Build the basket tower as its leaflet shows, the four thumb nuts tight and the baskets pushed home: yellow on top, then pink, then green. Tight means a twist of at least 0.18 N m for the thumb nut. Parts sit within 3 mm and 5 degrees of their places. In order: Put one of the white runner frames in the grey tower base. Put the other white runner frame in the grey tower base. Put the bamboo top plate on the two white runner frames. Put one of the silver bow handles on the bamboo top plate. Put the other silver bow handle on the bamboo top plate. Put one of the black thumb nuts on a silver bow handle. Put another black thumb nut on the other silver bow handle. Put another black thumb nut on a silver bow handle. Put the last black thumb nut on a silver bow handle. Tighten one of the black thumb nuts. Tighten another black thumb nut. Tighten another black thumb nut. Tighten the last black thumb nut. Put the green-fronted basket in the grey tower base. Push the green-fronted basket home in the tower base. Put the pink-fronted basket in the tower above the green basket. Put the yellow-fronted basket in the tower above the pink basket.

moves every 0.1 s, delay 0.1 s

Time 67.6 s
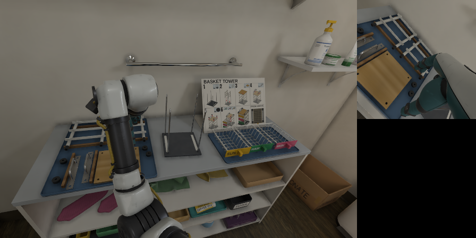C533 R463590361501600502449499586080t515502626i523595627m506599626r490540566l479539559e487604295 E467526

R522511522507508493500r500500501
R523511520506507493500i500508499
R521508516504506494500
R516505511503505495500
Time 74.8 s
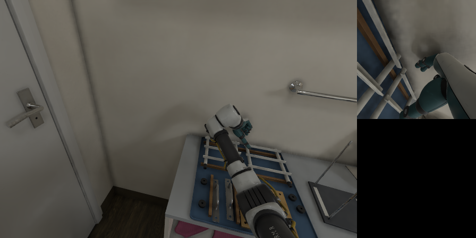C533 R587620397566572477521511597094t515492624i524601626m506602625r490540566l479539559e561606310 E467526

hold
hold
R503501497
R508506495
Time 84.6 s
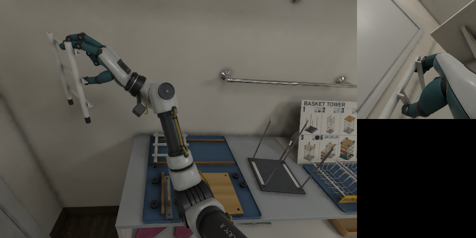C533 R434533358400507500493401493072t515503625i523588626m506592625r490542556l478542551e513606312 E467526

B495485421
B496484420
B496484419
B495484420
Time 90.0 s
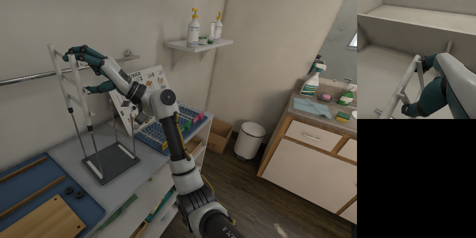C533 R435540357400507497493400493072t516503625i524588625m507592626r490543556l478542551e519609310 E467526

R500504498
R499503498
R499503498
R500503498
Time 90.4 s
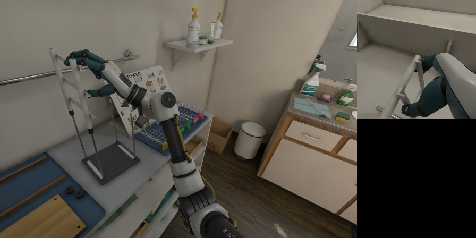C533 R435543357400507497493400493072t516503625i524588625m507592626r490543556l478542551e520610310 E467526

R500504498
R500505498
R500498499500500500500m499483498
R499497499
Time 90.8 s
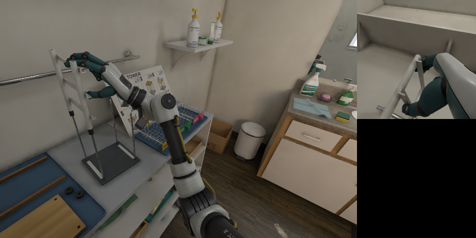C533 R435544357400506497494400493072t515505625i524590625m507594626r490543556l478542551e520611309 E467526

hold
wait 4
R500499498
R500501498
R500503498
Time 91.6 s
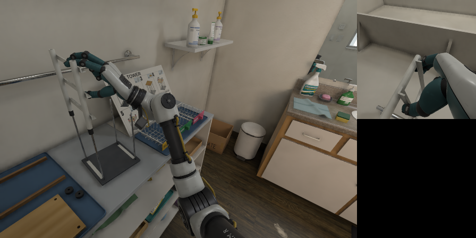C533 R435543357400506497494400493072t515504625i524589625m506593625r490543556l478542551e520611309 E467526

R499505498
R499498499500500500500
Rt502525498i499488501
hold
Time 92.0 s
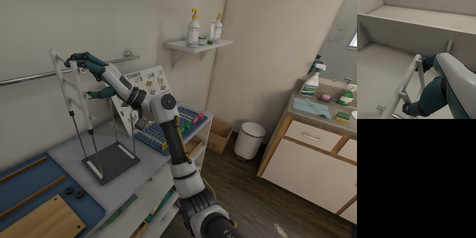C533 R434544357400506497494400493072t515505625i524591625m506594625r490543556l478542551e520611309 E467526

R500498498500500500500
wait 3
R499500498
R499502498
R500504498
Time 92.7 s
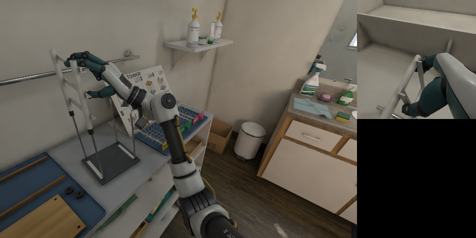C533 R435544357400506497494400493072t515504625i523590625m506593625r490543556l478542551e520611309 E467526

R500506499500500499500
R499498499500500500500
hold
R499498499500500500500
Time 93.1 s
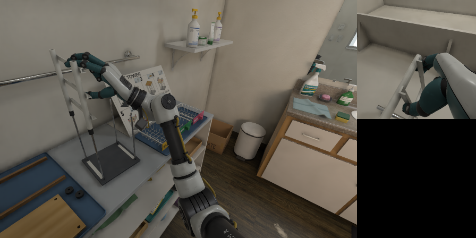C533 R434544357400506497494400493073t515505625i523591625m506594625r490543556l478542551e520611310 E467526

hold
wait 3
R500500498
R500502498
R500504498
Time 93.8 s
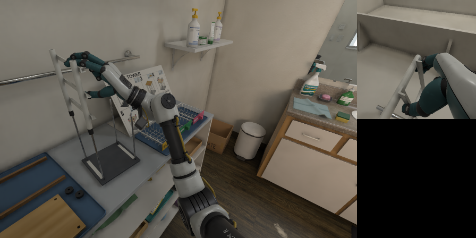C533 R435544357400506497494400493072t515504625i523590625m506593625r490543556l478542551e520611309 E467526

R499506498500500499500
R499498499500500500500
Rt502524498i500485501m500481498
R500498499500500500500
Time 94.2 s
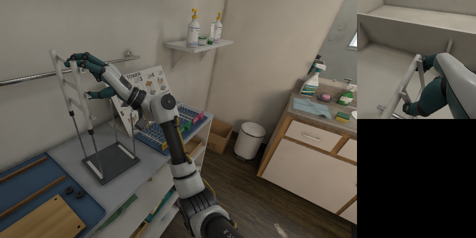C533 R434544357400506497494400493073t515505625i523592625m506594625r490543556l478542551e520611310 E467526

hold
Ri499488500
R499499498
hold
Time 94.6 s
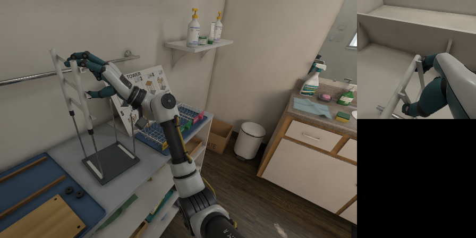C533 R435544357400506497494400493072t515504625i524590625m506593625r490543556l478542551e520611309 E467526

R499497498
R500494498
R500489498
R500485498t501527498i500491501m500484499
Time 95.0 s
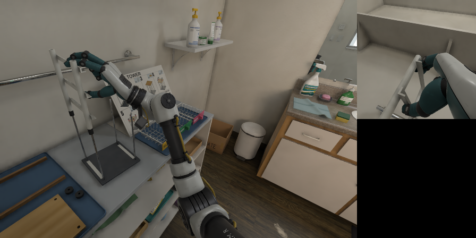C533 R435543357400507497494400493072t515503624i523589625m506592625r490543556l478542551e520611309 E467526

R500486498
R500489498
R499493498
hold
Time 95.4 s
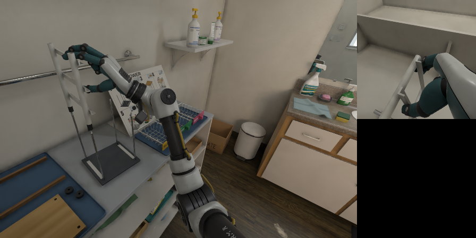C533 R435539357400507497494400493072t515503624i524589626m506592625r490543556l478542551e519609311 E467526

hold
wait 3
R500499498
hold
R500500498
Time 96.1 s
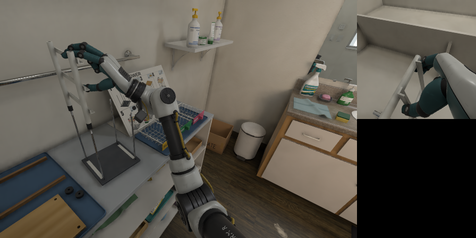C533 R435538357400507497494400493072t515503624i524589626m506592625r490543556l478542551e518608311 E467526

R499501498
R499502498501499500500
R499503498
R500504499
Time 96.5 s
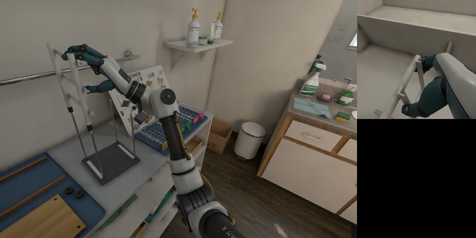C533 R434540357400507496494400492072t515503624i524589626m506592625r490543556l478542551e519609310 E467526

R500504498
R500504498
R500504498
R500504498
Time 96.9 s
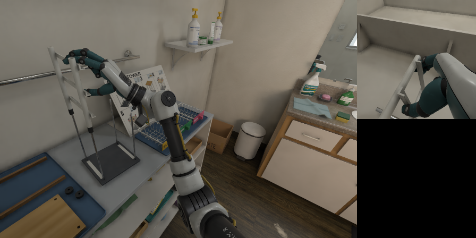C533 R435542357400507496494400492072t515503624i524589626m506592625r490543556l478542551e520610310 E467526

R500504498
R499504498
R499504498
R499504498
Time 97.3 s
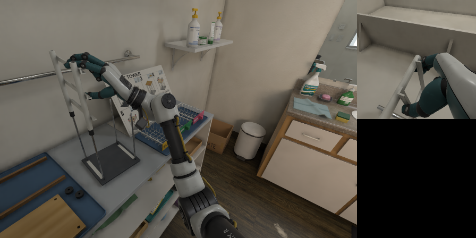C533 R434544357400507496494400492072t515503624i524589626m506592625r490543556l478542551e520611309 E467526

R500504499
R500504499
R500504498
R500504498
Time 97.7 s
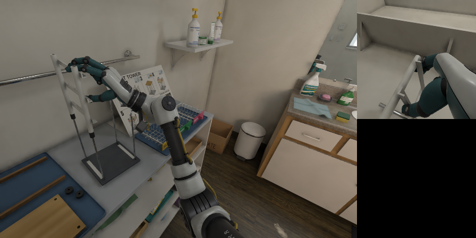C533 R435547357400507496494400492072t515503624i524589626m506592625r490543556l478542551e521612309 E467526

R500504498
R500504498
R499504498
R499503498
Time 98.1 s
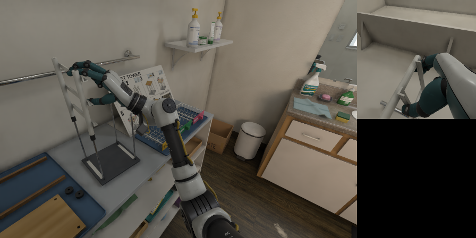C533 R435549357400507496494400492072t515503624i524589626m506592625r490543556l478542551e522613308 E467526

hold
hold
hold
R500502498
R500509499
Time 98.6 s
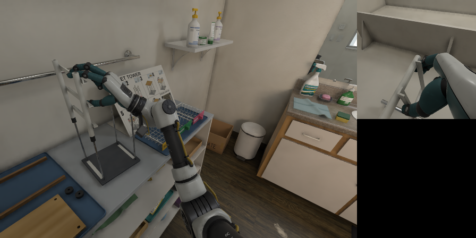C533 R434550357400507496494400492072t515503624i524589626m506592625r490543556l478542551e522613308 E467526

R500519499
R500526498
R500532498
R499533498
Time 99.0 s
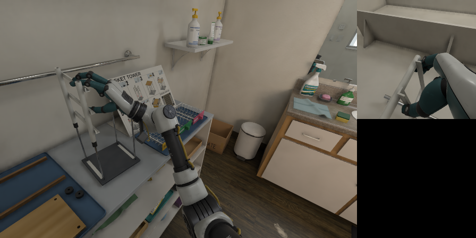C533 R435558357400507496494400492072t515503624i524589626m506592625r490543556l478542551e524616306 E467526

R499533498
R499533498500500500500
R500533499
R500534499
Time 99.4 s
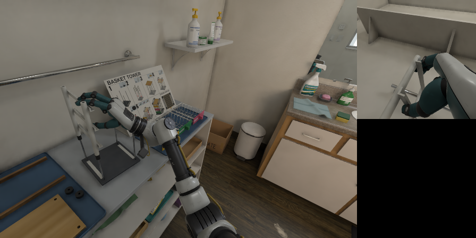C533 R434572357400506496494400492072t515503624i524589626m506592625r490543556l478542551e526620302 E467526

R500533499
R500533498
R500531498
R499529498
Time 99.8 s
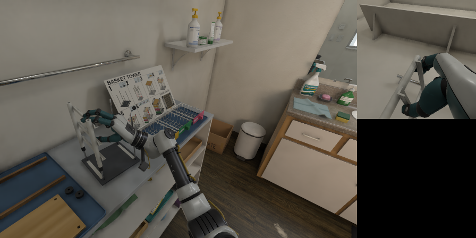C533 R435587357400506496494400493072t515503624i524589626m506592625r490543556l478542551e528622299 E467526

R499523498
R500517499
R500510499
R500505499
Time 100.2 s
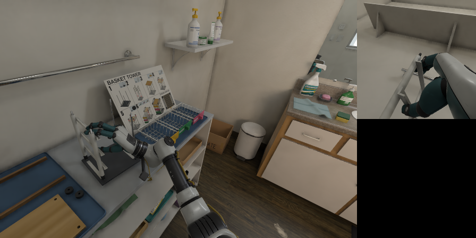C533 R435597357400506496494400493072t515503624i524589626m506592625r490543556l478542551e528623298 E467526

R500501498
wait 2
Rt500521500i499492501m500488499
Rt500507500i500497500m500496500
Rt500499500i500501500m500501500
Rt500497500i500503500m500503500
Rt500495500i500504500m500505500
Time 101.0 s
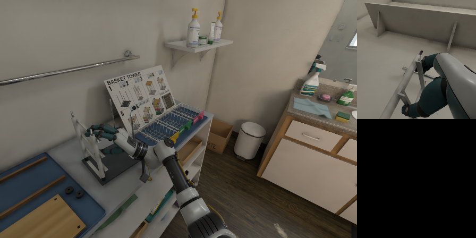C533 R435599357400506496494400493075t515502624i524591625m506593626r490543556l478542551e527623298 E467526

Rt500489500i500507501m500510500r500499502l500499504
Rt500492500i500508500m500507500r500498506l500499503
Ri500509499m500503500r500499504l501498506
R500498499500501500500r500499503l500500503
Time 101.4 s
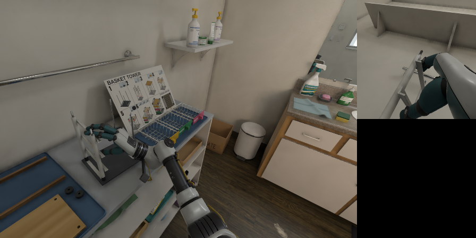C533 R435599357400506496494400493095t515492624i524601626m506602626r490541558l478541553e527623298 E467526

R505498500500504500500t500501500r500500502l500500503
R512497500500508500500l500500502
R520496498500511500500i500500499r500500502
R527495493500512500500i500499500r500500502
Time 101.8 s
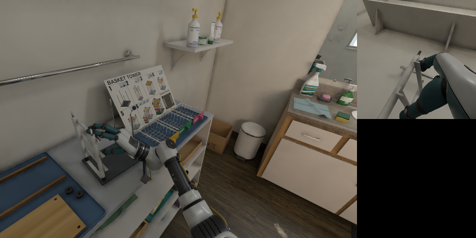C533 R437599358400507502493400493095t515492624i524603625m506602626r490541562l478540557e531625296 E467526

R532493483500509500500i500499500r500500502l501500501
R532493474r500500502
R527493474
R521495479l500499501
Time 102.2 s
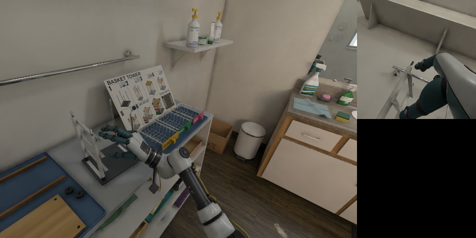C533 R449597353401507514492400494092t515492624i523598627m506602626r490541565l479540559e547630289 E467526

R511496488r500499501
hold
hold
hold
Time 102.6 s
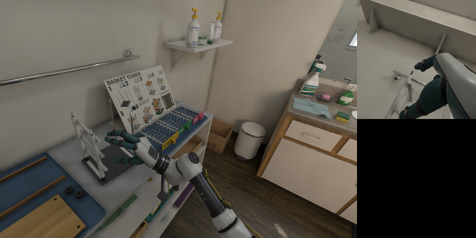C533 R455596347401507514492400494092t515492624i523597627m506602626r490540566l478539560e555630286 E467526

hold
R502499496500499499500
R504500491500498497500
R508502485500496495500
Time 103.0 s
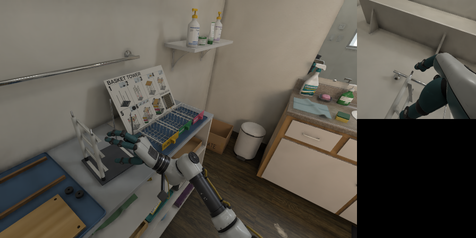C533 R455596347401507513492400494092t515492624i523597627m506602626r490540566l478539560e556629286 E467526

R511503479499494493500
R513503476498493492500
R512502476498493492500
R508501482499495494500
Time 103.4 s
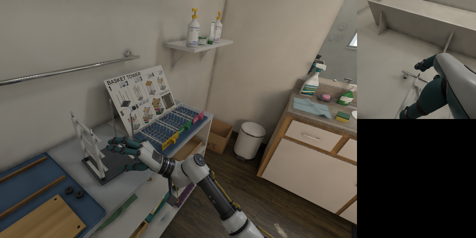C533 R459598339401516506484401495092t515492624i523597627m506602626r490540566l478539560e564627284 E467526

R505500488500497496500
R502499493500498498500
R500499497500499499500
hold
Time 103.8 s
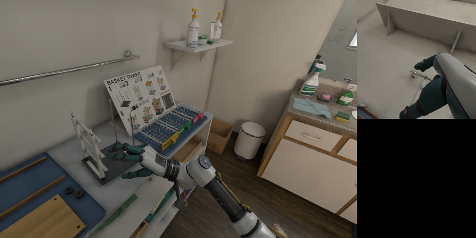C533 R462599334403522500478403495092t515492624i523597627m506602626r490540566l478539560e570625284 E467526

hold
hold
B500502503
B501507513
B502514527
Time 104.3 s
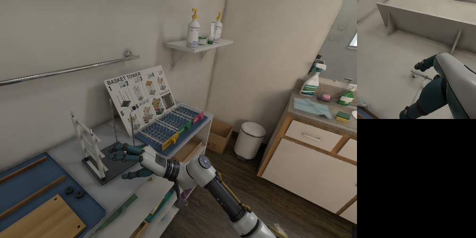C533 R462599334403523500477403495092t515492624i523597627m506602626r490540566l478539560e570625284 E467526

B502522541
B502528553
B502533561
B502536567
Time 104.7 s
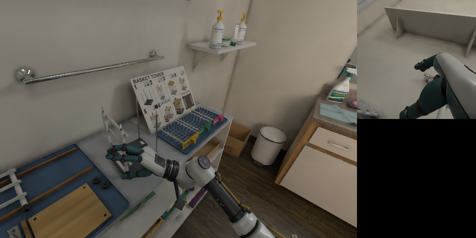C533 R461599334403523500477403495092t515492624i523597627m506602626r490540566l478539560e569625283 E467526

R500498498 B502538571
B502539573
B502537570
B502534563
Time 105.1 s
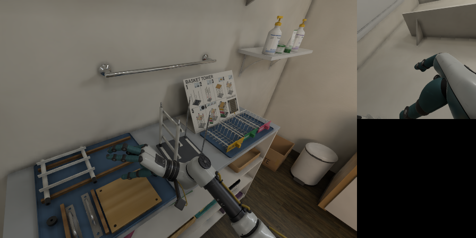C533 R462599334403523500477403495092t515492624i523597627m506602626r490540566l478539560e570625284 E467526

B502529555
B502523544
B502517533
B501509518
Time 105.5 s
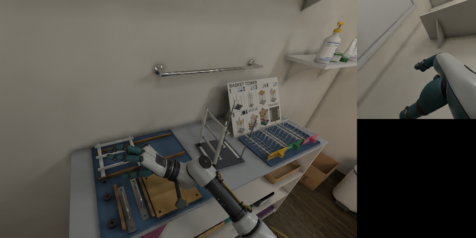C533 R462599334403523500477403495092t515492624i523597627m506602626r490540566l478539560e571625284 E467526

hold
hold
hold
hold
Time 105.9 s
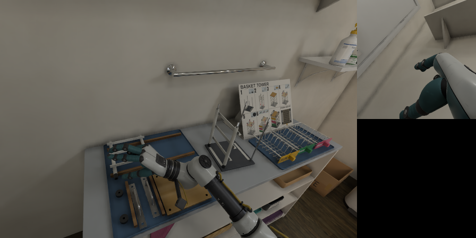C533 R462599334403523500477403495092t515492624i523597627m506602626r490540566l478539560e571625284 E467526

hold
R499499503499500498500
R500501509497499496500
R500503518495498493500
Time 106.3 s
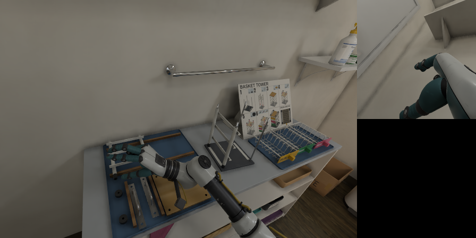C533 R462599335403524500476403496092t515492624i523597627m506602626r490540566l478539560e570625284 E467526

R499505526493497490500
R499507535490498487500
R500509541488499485500
R501509545486502483500
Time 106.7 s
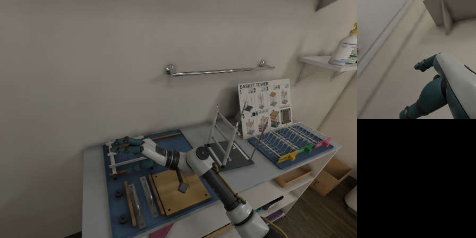C533 R462603345407536494464407504092t515492624i523597627m506602626r490540566l478539560e565624290 E467526

R502509547485504482500
R503509548483506482500
R504509548482508482500
R504509547481511482500
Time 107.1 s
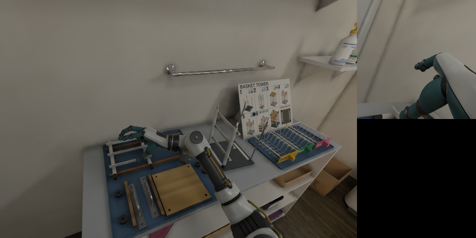C533 R463608364417555487444421525092t515492624i523597627m506602626r490540566l478539560e556620300 E467526

R504508545481513482500
R504508541481514482500
R504507538481515483500
R503506535482517483500
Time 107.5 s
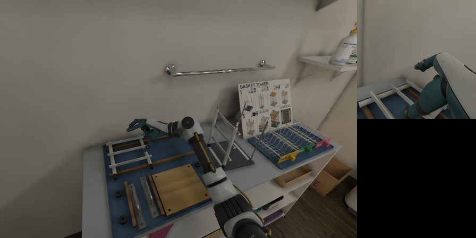C533 R466613383430569481434448554092t515492624i523597627m506602626r490540566l478539560e544614308 E467526

R502505531482517483500
R501503525483517483500
R501502521485517483500
R500501517487517484500
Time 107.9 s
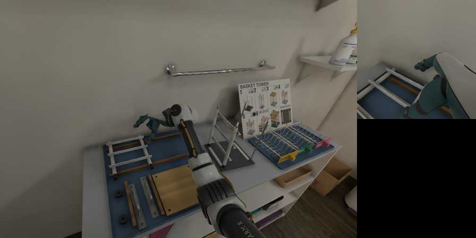C533 R468616396442578476441481578092t515492624i523597627m506602626r490540566l478539560e531606315 E467526

R500499512489514486500
R499498507492510490500
R499498504495507493500
hold
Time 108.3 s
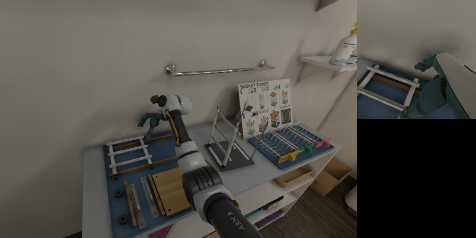C533 R468617402453584472456505590092t515492624i523597627m506602626r490540566l478539560e521598318 E467526

hold
hold
R497503496
R494509494500500500500
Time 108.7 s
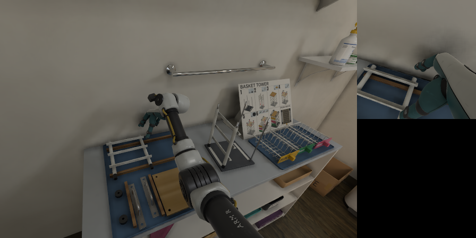C533 R468617403454584472459508591092t515492624i523597627m506602626r490540566l478539560e519597318 E467526

R490516492
R488520491
R487523491
R488521491
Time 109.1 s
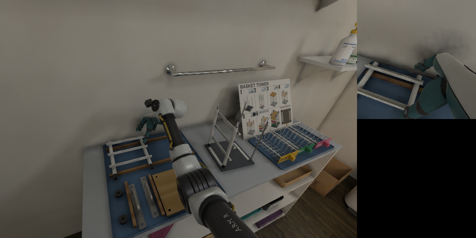C533 R465624400454584472459508591092t515492624i523597627m506602626r490540566l478539560e518600316 E467526

R491516492
R494510494
R496505496
hold
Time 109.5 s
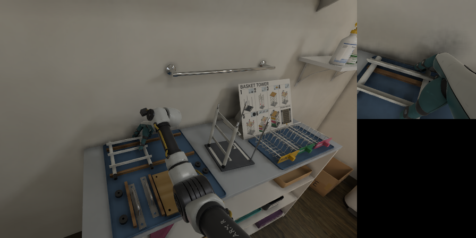C533 R461631398454584472459508591092t515492624i523597627m506602626r490540566l478539560e516604313 E467526

hold
Rt500507501i501501499m500495500
Rt500513500i501495498m500489499
Rt500512500m500489499
